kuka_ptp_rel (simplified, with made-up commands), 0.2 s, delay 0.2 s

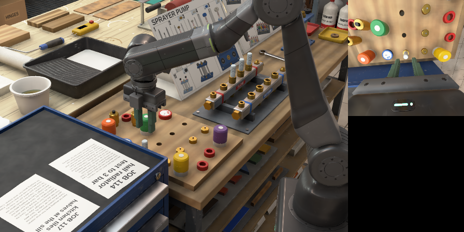R joints -3 31 81 0 68 -64, 556 -38 118, 0 -1 -100, -92 38 0, 33. Torso joints 408. Base. Camera 230 1045 846, 19 -83 -53, -97 -22 0

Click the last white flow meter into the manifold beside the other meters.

PTP_REL {A1 -0.06, A2 0.21, A3 0.32, A4 0.00, A5 -0.52, A6 0.06}
